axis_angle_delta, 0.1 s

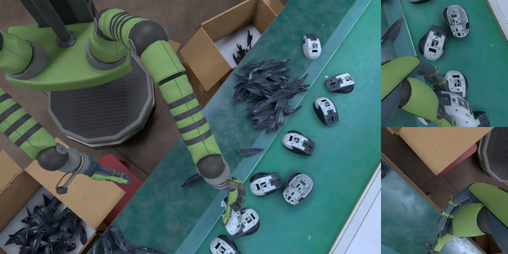R 645 242 874, 36 85 -40, -31 -30 -90, 29, tips 15 19 147, 23 63 144, 6 63 143. L 796 575 860, 76 -10 -64, 43 -66 61, 69, tips 15 6 145, 23 -76 144, 6 -81 144. Camera 799 441 1850, -30 4 -95, 13 99 0

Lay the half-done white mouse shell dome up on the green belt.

right position: 0.0 0.0 0.0; gripper: 2.9; thumb: 0.0 0.0 0.0; index: 0.0 0.1 0.0; middle: 0.0 0.0 0.0
left position: 2.0 4.2 -0.2; rotation: 0.94 -0.01 -0.35 12.8; gripper: 5.4; thumb: 0.0 -1.2 0.3; index: -0.1 0.8 -0.2; middle: 0.0 0.7 -0.2
